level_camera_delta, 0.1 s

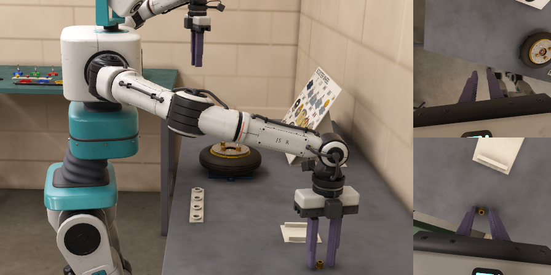R 267 619 1079, 0 100 0, 98 0 21, 36. L -28 336 1956, 0 100 0, 40 0 -92, 24. Base. Camera 1486, 1 30 95, 100 -2 0

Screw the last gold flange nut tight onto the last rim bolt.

R500500499500500500464 L500500500 B500500500
